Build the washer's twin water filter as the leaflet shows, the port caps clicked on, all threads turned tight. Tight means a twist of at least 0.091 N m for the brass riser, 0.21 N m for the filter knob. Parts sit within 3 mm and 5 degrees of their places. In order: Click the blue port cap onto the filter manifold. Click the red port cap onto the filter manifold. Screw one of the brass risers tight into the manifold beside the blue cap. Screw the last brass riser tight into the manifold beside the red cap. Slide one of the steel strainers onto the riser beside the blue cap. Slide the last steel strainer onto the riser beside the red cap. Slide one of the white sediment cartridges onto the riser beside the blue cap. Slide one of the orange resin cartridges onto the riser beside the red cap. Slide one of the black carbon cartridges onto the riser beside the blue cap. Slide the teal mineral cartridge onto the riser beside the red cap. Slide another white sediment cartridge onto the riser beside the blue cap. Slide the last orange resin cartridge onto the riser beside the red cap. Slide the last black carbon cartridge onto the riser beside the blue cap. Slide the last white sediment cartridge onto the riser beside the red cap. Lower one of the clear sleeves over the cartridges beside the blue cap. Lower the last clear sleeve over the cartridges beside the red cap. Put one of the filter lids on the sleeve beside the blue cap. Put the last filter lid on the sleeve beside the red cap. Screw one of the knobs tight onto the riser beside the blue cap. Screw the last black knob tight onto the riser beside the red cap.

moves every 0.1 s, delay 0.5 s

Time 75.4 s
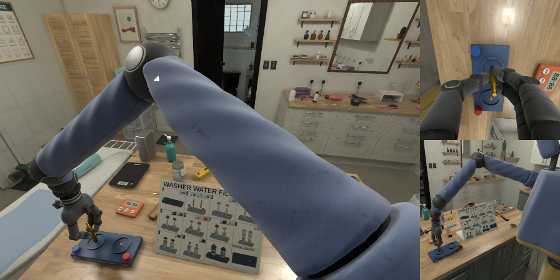C530 R380668361500600500527500596003t500488677i515513678m485515678e471518350

R501498501500552499500
R501498501500552500500
R501498500500552500500
R502498500499552500500e505524506
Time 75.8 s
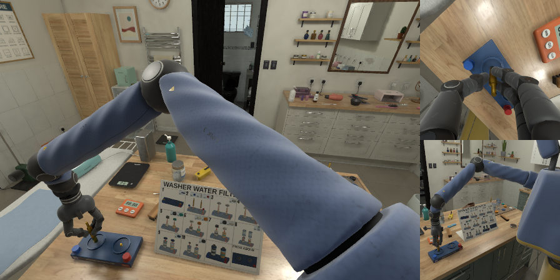C530 R380668361500600500586500552001t500488676i515511677m485513677e477529356

R502498500500551500500
R502498500500550499500
R503499499500549500500
R503499499500549500500
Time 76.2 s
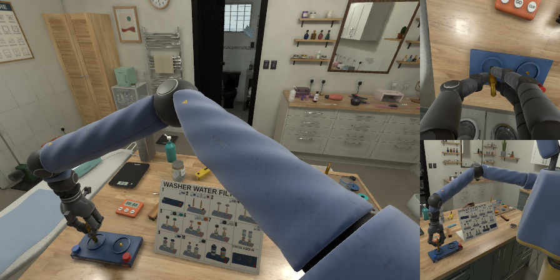C530 R379668362500600500597500474001t500488676i515510677m485513677e481540361

R503498499499550500500
R503499499499549500500
R503499498500549499500e501515500
R503499498500548499500
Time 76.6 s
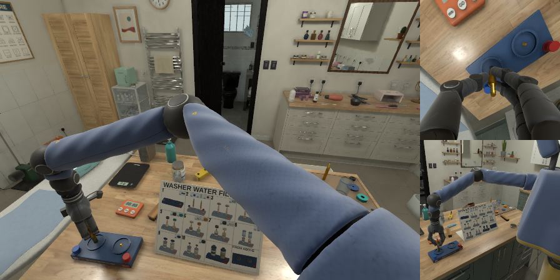C530 R380669363500600500551500414001t500487676i515510677m485512677e484550364

R502499497500547500500
R502499497500548500500
R502499497500548499500
R502499497500547500500e499512499
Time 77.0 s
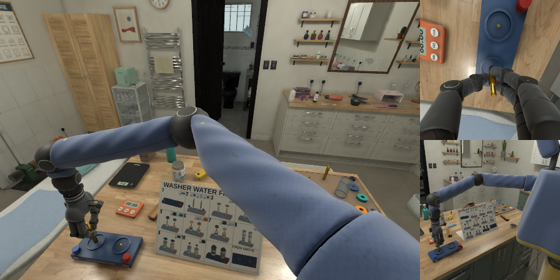C530 R381669363499600500478499403001t500488676i515510677m485512677e486558365

R501499497500546500500e499506499
R501499497500546500500e498503499
R500499497500546500500e498502499
R500499497499546500500e497502499
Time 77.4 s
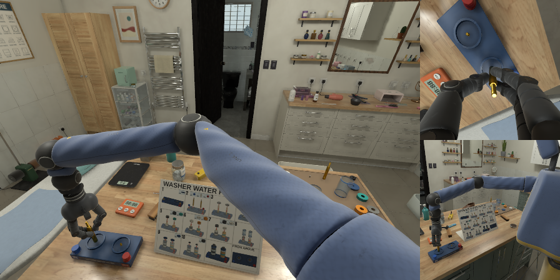C530 R382667363500600500418500443001t500488676i515510677m485513677e487564365

R500499497499546500500e497501499
R499499498500545500500e499499499
R499499498500541500500e496493499
R500499498500535500500e494483499
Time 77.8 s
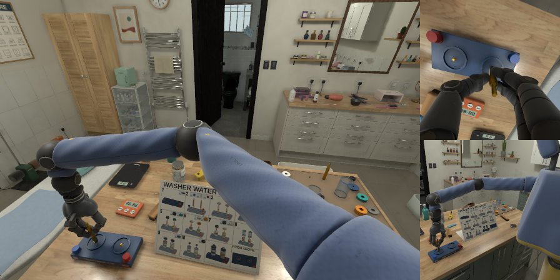C530 R382668362500600500401500511001t500489675i515510677m485513677e488566365

R500498499500524500500e495480499
R500499500500511500500
hold
R501498500
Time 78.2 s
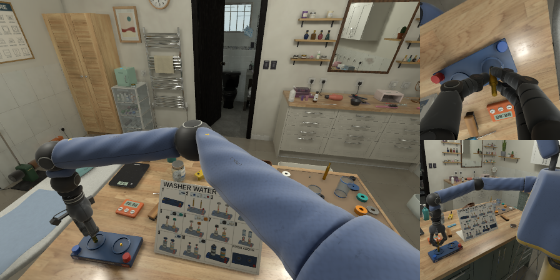C530 R381668361500600500430500572001t500489675i515510677m485513677e487565365

hold
R501499500500499500500t500504498i500497499m500496499
R501498500500497500500t500499500i500502500m500501500e498494499
R501498500501490500500t500493501i500507501m500505501e498489499
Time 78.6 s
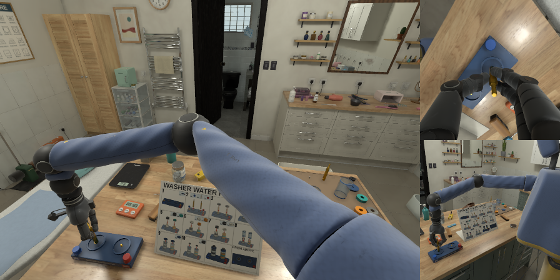C530 R381670361500600500454500589001t500489675i515510677m485513677e486561365

R501499500501480500500t500492501i500508501m500506501
R502499500500468500500t500493501i500508501m500506501
R501497501500458500500i500505500m500503500e497483499
R502499500500452500500t500499500i500502500m500501500
R501498500500450500500
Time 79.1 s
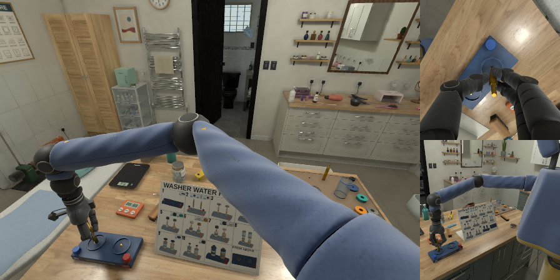C530 R381670361500600500451500587003t500487676i515511677m485514677e486559365

R500497501500450500500i500499500e493480496
R500500501500451500500
R499499501501451501500e493480495
R499500501500450500500
